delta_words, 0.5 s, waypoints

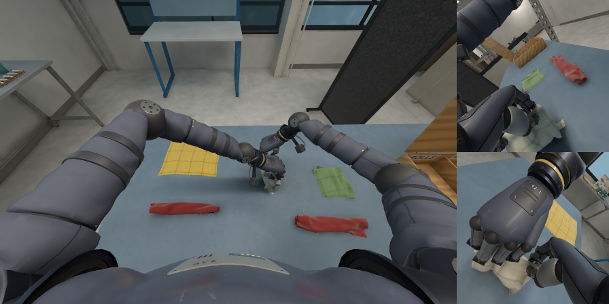R 192 600 398, 19 98 0, -98 19 -3, 0, tips 17 43 122, 22 57 125, 4 57 124, -13 53 122, -28 55 109. L 197 600 294, 20 98 0, -98 20 -3, 0, tips 16 -43 122, 21 -58 125, 4 -58 124, -13 -54 122, -27 -56 110. Base. Head 0 54. Camera 714, 0 81 58, 100 0 0

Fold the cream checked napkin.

R left 41 down 35 near 1 tipright 9 open 1t500510496i499493497m500498499r500500500l500500500 L left 40 down 35 near 1 tipaway 1 tipright 9 close 1t501491496i500508498m500502499r500499500l500500500 B500500500 E500500
